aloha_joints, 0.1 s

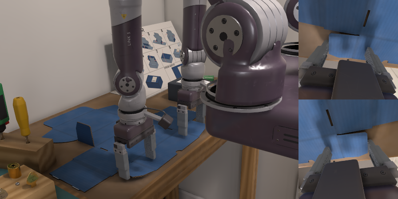R joints -13 31 45 102 51 3 -37, 342 -113 872, 0 4 -100, 0 -100 -4, 94. L joints -6 27 51 100 42 3 -35, 339 151 872, -1 -4 -100, 2 -100 4, 94. Torso joints 800. Base. Camera -138 663 1300, 60 -72 -35, -78 -63 -5
[-0.107, 0.465, 0.894, 1.740, 0.733, 0.057, -0.609, 1.00, -0.234, 0.533, 0.792, 1.776, 0.883, 0.049, -0.650, 1.00, 0.800, 0.000, 0.000, 0.000]

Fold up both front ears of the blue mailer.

[-0.108, 0.365, 0.900, 1.775, 0.744, 0.129, -0.615, 1.00, -0.233, 0.457, 0.768, 1.829, 0.881, 0.112, -0.646, 1.00, 0.800, 0.000, 0.000, 0.000]
